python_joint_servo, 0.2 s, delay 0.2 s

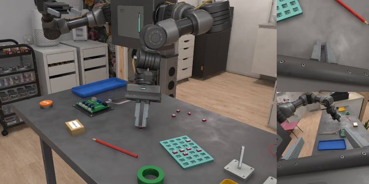R joints 69 32 -31 111 -65 26 -99, 468 -48 320, -13 97 -22, 99 14 2, 110. L joints 101 65 -114 98 -63 -27 -24, 570 556 19, 43 31 -85, 59 -81 0, 11. Torso joints 658. Camera 1037 1055 383, -63 -69 -36, -74 68 0
right.servo_j([1.202, 0.560, -0.535, 1.945, -1.140, 0.457, -1.735])
right.gripper.move(0.110)
left.servo_j([1.760, 1.129, -1.982, 1.710, -1.104, -0.474, -0.416])
left.gripper.move(0.011)
torso.move(0.658)

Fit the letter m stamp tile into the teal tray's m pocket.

left.servo_j([1.802, 1.119, -1.964, 1.673, -1.195, -0.453, -0.340])
left.gripper.move(0.000)
